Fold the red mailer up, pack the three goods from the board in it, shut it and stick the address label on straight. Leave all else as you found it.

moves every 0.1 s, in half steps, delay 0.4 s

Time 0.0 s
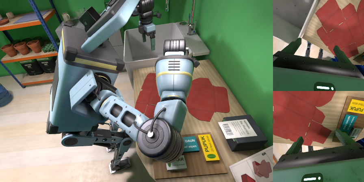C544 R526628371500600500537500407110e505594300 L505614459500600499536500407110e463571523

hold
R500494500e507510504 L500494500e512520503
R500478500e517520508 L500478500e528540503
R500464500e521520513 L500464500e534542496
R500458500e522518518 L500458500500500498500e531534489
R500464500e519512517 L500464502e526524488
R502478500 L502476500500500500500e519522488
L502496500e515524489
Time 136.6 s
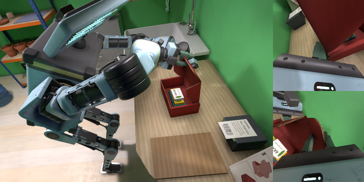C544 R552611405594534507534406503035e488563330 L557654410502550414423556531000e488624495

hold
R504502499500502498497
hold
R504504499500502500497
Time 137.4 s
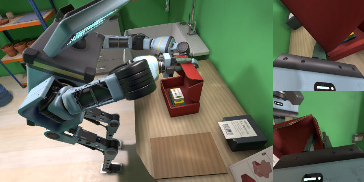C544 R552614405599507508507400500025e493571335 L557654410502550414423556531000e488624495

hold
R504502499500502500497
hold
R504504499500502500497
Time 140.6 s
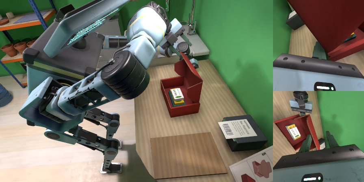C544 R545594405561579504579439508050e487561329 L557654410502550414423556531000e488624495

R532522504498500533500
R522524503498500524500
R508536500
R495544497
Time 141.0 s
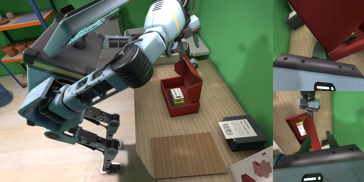C544 R552597406531595502595469509050e491565343 L557654410502550414423556531000e488624495

R479546493e510510451
R465544493
R456546495
R456548495
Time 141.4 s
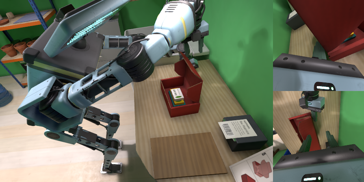C544 R555604406517599501598483510050e492571355 L557654410502550414423556531000e488624495

R456546495
R458548496
R462554497
R467560498e502516474
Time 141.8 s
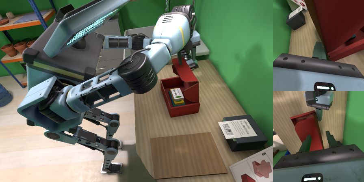C544 R547614405517598501598483510050e494573344 L557654410502550414423556531000e488624495

R472562497
R476562498
R480562497
R482558498
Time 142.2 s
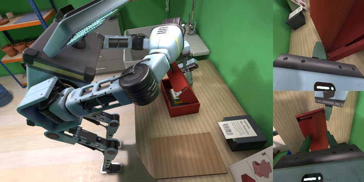C544 R538623404517599501598483510051e495577336 L557654410502550414423556531000e488624495

R484550498
R488536497500502500500
R494520499
hold
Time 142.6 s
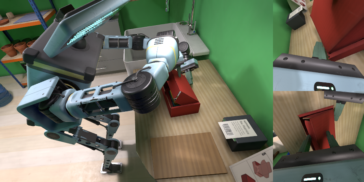C544 R532635404517598501598483510052e495581332 L557654410502550414423556531000e488624495

hold
hold
R494512499500500502503
R486520499500500502520
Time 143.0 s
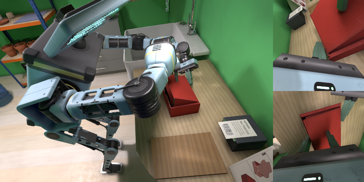C544 R530641404518598501598482510052e496584330 L557654410502550414423556531000e488624495

R480522497
R480524497500502502505
R484526498e499504494
R490530498
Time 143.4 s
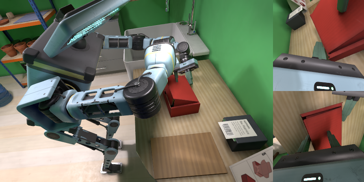C544 R529642404518598501598482510063e496584330 L557654410502550414423556531000e488624495

R494528499500500500500
R494526499
R496516499
hold
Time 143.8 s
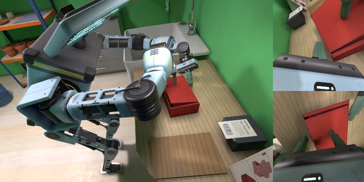C544 R525647403518598501598482509075e496586329 L557654410502550414423556531000e488624495

R500504500
hold
hold
R500482498 L502484517500496500500
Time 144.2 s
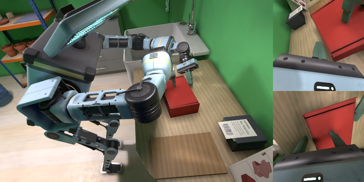C544 R524651403518598501598482509075e496588328 L557654410502550414423556531000e488624495

R500460492 L502468535500492502500
R504440484500500498500 L498458541500482508500
R509438473499500496495 L494460534500474516500
R518452451501502488500e482472454 L489466520502464527500
R527470430501502478490e475476434 L487472511502456535500
R533484415503502472500 L484474504501454537500
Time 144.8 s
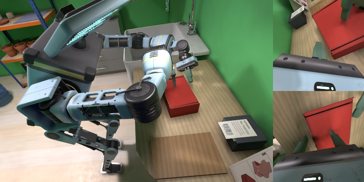C544 R524647402518598501598482509075e496586328 L557651413504550414422555529000e487623498

R537492406501502469495 L484476506501454539500e487444536
R540496403502502467500 L484476506499454539500e491440527
R540496405502502467494 L484476506501454537500e493438519
R538494404502504467500 L482478506501454539500e495436511
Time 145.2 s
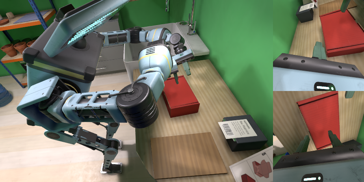C544 R528637392527596501596473508064e492580318 L555643419517554417408539507000e483616510

R538494402502504466495 L482478506499454539500
R538494402502502466500 L481480502497452536500
R536496404502502467495 L480484497496450532500
R538492404502504467500e435530437 L479486493493448529500
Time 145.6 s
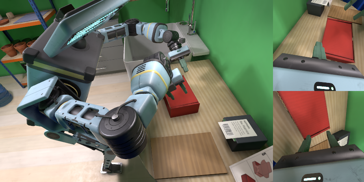C544 R535635372549587502587451507053e483582299 L552638420528561426404513474000e481604516

R534492410503504470497e435524445 L478490490493446529500
R526494426502502476500 L478490490493446529500e500448484
R519496447500500482500 L478488490491446527500
R511498472 L477490492491446527500
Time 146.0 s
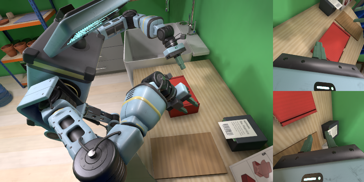C544 R543634351569572502572431504043e469589282 L548634421537569438420490441000e480592517

L477494492491446527500
L481492493494454523500
L483494494496462517500
L491496496498478510500e501482486
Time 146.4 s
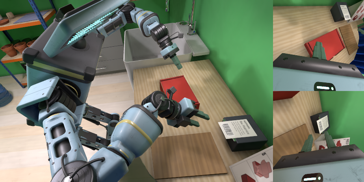C544 R549632335581558502558419503040e458593273 L543631419545574451452474416000e480581513

L497498497
hold
hold
hold
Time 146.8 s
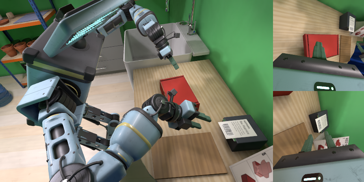C544 R549632334582558502558418503040e457593272 L539630418548580464489465407000e482577508

R515516499501502486497
R527534498503502472500
R535546498501500461495
R537548501502498457500
